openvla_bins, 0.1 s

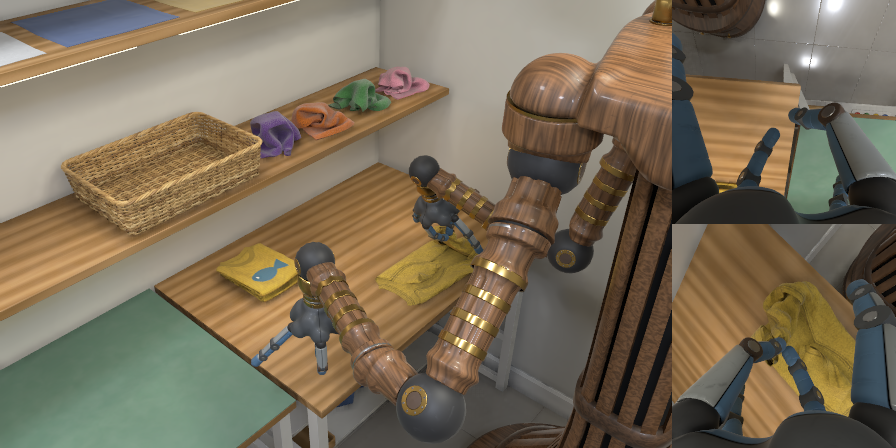R 326 28 1915, 33 59 73, -65 71 -28, 0, tips 0 -9 179, 116 0 177, 0 9 180, -115 0 177. L -35 312 1484, 3 83 55, 11 55 -83, 26, tips 0 23 179, 146 0 157, 0 -23 179, -146 0 158. Base. Camera 1196, -3 -83 -55

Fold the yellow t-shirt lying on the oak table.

128 127 128 130 128 128 0 128 128 128 128 128 128 128 128 128 128 128 128 128 128 128 128 128 128 33 128 128 128 128 128 128 128 128 128 128 128 128 128 128 128
